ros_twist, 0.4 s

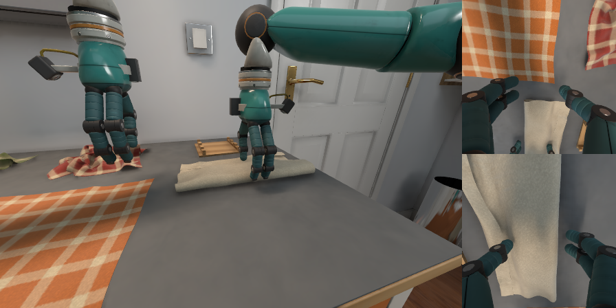R 502 -130 212, 0 0 -100, -100 -5 0, 77, tips 0 -48 146, 12 47 147, -12 47 147. L 492 101 268, 1 0 -100, 100 6 1, 59, tips 0 39 146, 12 -37 146, -12 -38 147. Base. Head -12 20. Camera 190 -19 352, 92 -20 -34, -21 -98 0

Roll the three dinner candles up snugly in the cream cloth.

right_twist: {linear: {x: -0.001, y: 0.000, z: -0.033}, angular: {x: 0.00, y: 0.00, z: 0.00}}
right_gripper: {position: 0.078}
right_thumb: {thumb_x: 0.000, thumb_y: 0.000, thumb_z: 0.000}
right_index: {index_x: 0.000, index_y: 0.000, index_z: 0.000}
right_middle: {middle_x: 0.000, middle_y: 0.000, middle_z: 0.000}
left_twist: {linear: {x: 0.000, y: 0.000, z: 0.000}, angular: {x: 0.00, y: 0.00, z: 0.00}}
left_gripper: {position: 0.060}
left_thumb: {thumb_x: 0.000, thumb_y: 0.000, thumb_z: 0.000}
left_index: {index_x: 0.000, index_y: 0.000, index_z: 0.000}
left_middle: {middle_x: 0.000, middle_y: 0.000, middle_z: 0.000}
cmd_vel: {linear: {x: 0.000, y: 0.000}, angular: {z: 0.000}}
head: {pan: 0.00, tilt: 0.00}
